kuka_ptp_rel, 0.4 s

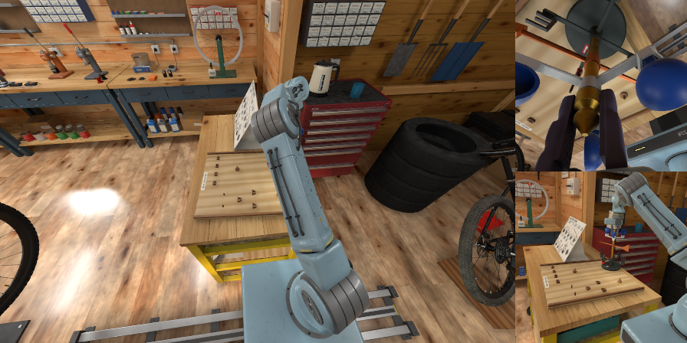R joints -21 50 -53 71 12 92 150, 667 -46 241, 0 0 -100, -45 -89 0, 21. Torso joints 583. Base. Camera 18 176 710, 67 -8 -74, -11 -99 0

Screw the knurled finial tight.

PTP_REL {A1 -0.30, A2 -0.18, A3 -0.10, A4 0.41, A5 0.05, A6 -0.22, A7 0.08}
GRIP(0.0)
